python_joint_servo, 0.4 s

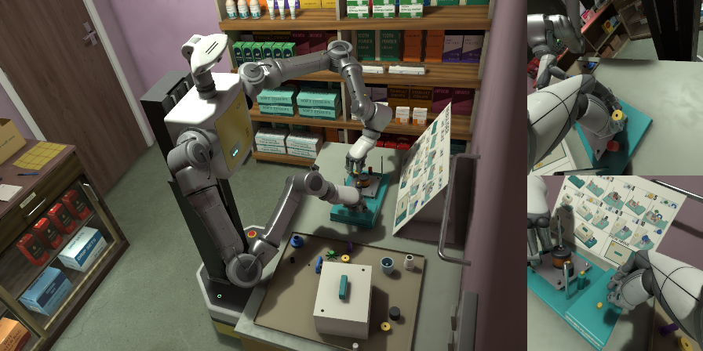R joints 30 33 -50 130 17 -81 67, 538 -36 62, 3 30 -95, 98 20 10, 5, tips 17 40 134, 26 61 136, 6 60 135, -11 44 71. L joints 65 61 -72 114 114 -61 -65, 505 160 52, 0 -1 -100, 49 87 -1, 17, tips 16 -34 134, 26 -68 135, 7 -67 135, -11 -44 68. Torso joints 663. Base. Camera 832 -1060 1168, -39 65 -65, 91 37 -18
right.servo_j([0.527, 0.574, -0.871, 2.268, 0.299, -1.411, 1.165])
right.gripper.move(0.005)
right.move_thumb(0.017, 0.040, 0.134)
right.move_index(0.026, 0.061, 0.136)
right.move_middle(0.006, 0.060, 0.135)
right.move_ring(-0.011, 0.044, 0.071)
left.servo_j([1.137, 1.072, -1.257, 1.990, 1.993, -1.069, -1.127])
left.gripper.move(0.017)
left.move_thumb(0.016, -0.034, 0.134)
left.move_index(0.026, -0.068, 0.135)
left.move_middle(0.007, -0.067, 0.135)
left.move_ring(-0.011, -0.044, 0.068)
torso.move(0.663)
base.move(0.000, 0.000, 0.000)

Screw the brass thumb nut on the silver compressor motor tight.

right.servo_j([0.511, 0.571, -0.878, 2.247, 0.301, -1.393, 1.162])
right.gripper.move(0.011)
right.move_thumb(0.017, 0.039, 0.135)
right.move_index(0.025, 0.061, 0.135)
right.move_middle(0.007, 0.072, 0.142)
left.servo_j([1.240, 0.837, -1.290, 1.795, 2.054, -1.606, -1.821])
left.gripper.move(0.002)
left.move_thumb(0.017, -0.046, 0.131)
left.move_index(0.025, -0.062, 0.134)
left.move_middle(0.006, -0.062, 0.133)
left.move_ring(-0.011, -0.044, 0.063)
